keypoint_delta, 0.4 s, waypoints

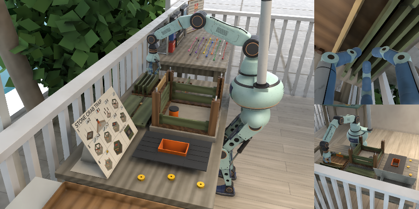R -10 820 2038, 1 100 0, -98 1 21, 24, tips 0 -20 147, 17 10 146, -17 10 146. Base. Camera 951, 1 47 88, 100 -3 0

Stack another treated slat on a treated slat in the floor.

R502567501491500500501499503t500500500i500500500m500500500
